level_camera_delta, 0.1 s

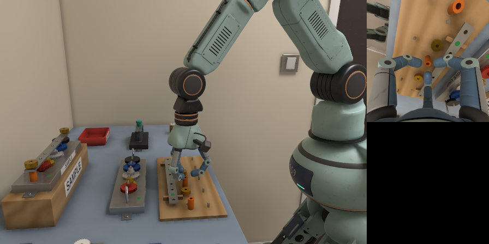R 8 346 664, -1 100 -1, -100 -1 -1, 27, tips 0 -22 133, 19 11 133, -19 11 133. Base. Camera 1236, 0 28 96, 100 -1 0

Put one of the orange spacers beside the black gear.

R501511501500500500496t500501500i498499500m502499500
